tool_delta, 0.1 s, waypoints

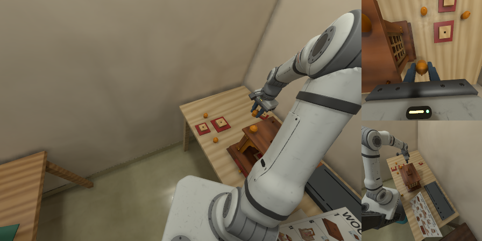R 395 579 475, 0 100 0, -37 0 93, 30. Base. Camera 819, 0 81 59, 100 0 0

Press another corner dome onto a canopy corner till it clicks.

R486452436500501500470 B501500500
